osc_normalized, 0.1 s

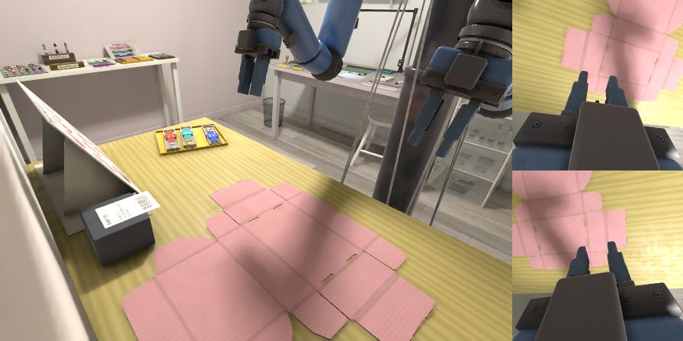R 526 -192 292, 35 10 -93, 0 -99 -11, 30. L 526 191 292, 35 -9 -93, 0 -99 10, 30. Base. Camera 972 285 467, -60 -61 -51, -72 70 2

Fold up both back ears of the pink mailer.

[-0.003, 0.000, -0.009, 0.000, 0.000, 0.000, 0.36, -0.003, 0.000, -0.013, 0.000, 0.000, 0.000, 0.37, 0.000, 0.000, 0.000]
